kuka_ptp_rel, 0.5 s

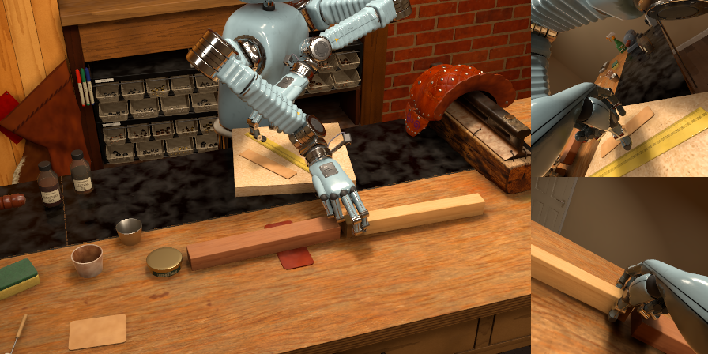R joints -40 128 17 117 25 -54 138, 534 -469 952, 28 0 -96, 68 -71 20, 34, tips 17 64 127, 26 116 127, 6 115 127, -10 65 57, -22 63 51. L joints 115 22 -79 118 80 -29 25, 213 -279 1018, 6 -5 -100, 30 95 -4, 50, tips 16 -56 128, 26 -122 127, 7 -122 127, -10 -63 72, -21 -61 63. Torso joints 339. Camera 1021 -1710 1927, -42 73 -54, 87 48 -3

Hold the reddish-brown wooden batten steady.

R: PTP_REL {A1 -1.17, A2 0.30, A3 0.33, A4 -0.11, A5 -0.83, A6 -0.02, A7 1.05}
R: GRIP(36.6)
R: SET_thumb({thumb_x -0.4, thumb_y -6.9, thumb_z 0.3})
R: SET_index({index_x 0.4, index_y 6.4, index_z 0.0})
R: SET_middle({middle_x 0.1, middle_y 6.8, middle_z 1.3})
L: PTP_REL {A1 0.01, A2 0.00, A3 0.01, A4 0.04, A5 -0.06, A6 -0.02, A7 0.08}
